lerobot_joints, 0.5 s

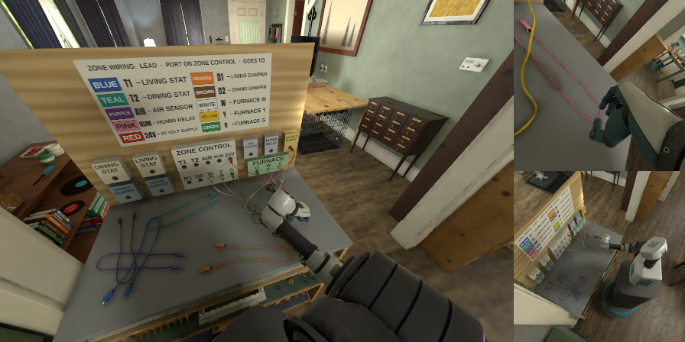R joints -4 28 105 -9 -105 96, 322 -473 899, 0 0 -100, -13 -99 0, 10, tips 17 28 106, 18 63 107, 6 43 73, -10 41 65, -21 40 59. Torso joints 440. Base. Head -38 39. Camera 59 -57 1554, 61 -47 -63, -61 -79 0
{"j1.pos": -4.4, "j2.pos": 28.0, "j3.pos": 104.7, "j4.pos": -9.3, "j5.pos": -105.3, "j6.pos": 96.4, "grip.pos": 11, "thumb_x.pos": 17.1, "thumb_y.pos": 28.1, "thumb_z.pos": 105.7, "index_x.pos": 18.0, "index_y.pos": 63.3, "index_z.pos": 106.7, "middle_x.pos": 6.0, "middle_y.pos": 43.1, "middle_z.pos": 73.3, "ring_x.pos": -10.0, "ring_y.pos": 40.5, "ring_z.pos": 65.4, "little_x.pos": -21.0, "little_y.pos": 39.5, "little_z.pos": 58.8, "t1.pos": 440.3, "forward.pos": 0.0, "left.pos": 0.0, "turn_left.pos": 0.0, "pan.pos": -37.6, "tilt.pos": 39.1}

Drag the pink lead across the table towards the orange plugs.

{"j1.pos": -2.8, "j2.pos": 24.3, "j3.pos": 97.6, "j4.pos": -12.3, "j5.pos": -102.4, "j6.pos": 100.1, "grip.pos": 12, "thumb_x.pos": 17.9, "thumb_y.pos": 27.8, "thumb_z.pos": 106.4, "index_x.pos": 17.6, "index_y.pos": 66.4, "index_z.pos": 107.5, "middle_x.pos": 6.0, "middle_y.pos": 43.1, "middle_z.pos": 74.3, "ring_x.pos": -10.0, "ring_y.pos": 40.5, "ring_z.pos": 66.4, "little_x.pos": -21.0, "little_y.pos": 38.5, "little_z.pos": 59.3, "t1.pos": 440.3, "forward.pos": 0.0, "left.pos": 0.0, "turn_left.pos": 0.0, "pan.pos": -37.7, "tilt.pos": 39.1}
